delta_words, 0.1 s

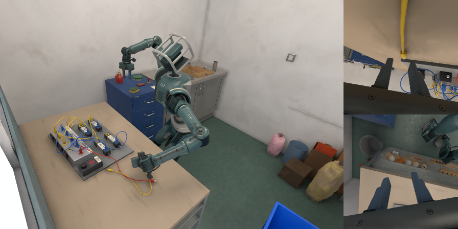R -324 554 1432, -3 100 -1, 94 2 -34, 40. L -127 781 766, -32 58 75, -92 0 -39, 30. Base. Camera 817, 4 52 85, 100 -8 0

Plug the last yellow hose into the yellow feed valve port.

R right 0 L left 7 down 14 away 12 ccw 1 close 1 B500500500
